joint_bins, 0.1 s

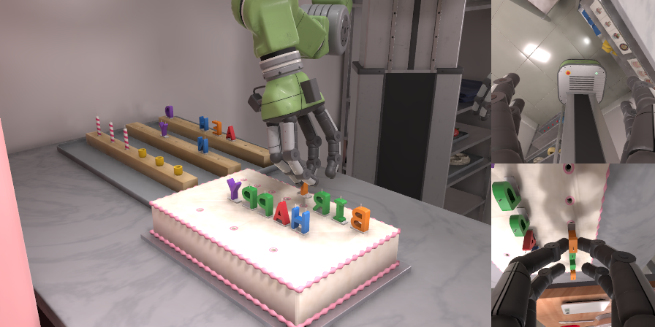R joints 21 23 19 66 154 129 -16, 607 -313 126, 21 28 -94, -70 71 6, 5, tips 18 -10 146, 18 11 147, -18 19 147, -18 -19 147. L joints -20 -44 86 71 120 148 -130, 378 87 159, 0 0 -100, 0 -100 0, 126, tips 18 74 147, 18 -74 147, -18 -74 147, -18 74 147. Torso joints 814. Base. Camera 1308 -376 414, -93 -5 -36, -4 100 -1

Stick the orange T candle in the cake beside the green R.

128 129 127 127 129 126 129 0 128 128 128 128 128 128 128 128 128 128 128 128 128 128 128 128 128 128 128 255 128 128 128 128 128 128 128 128 128 128 128 128 128 128 128 128
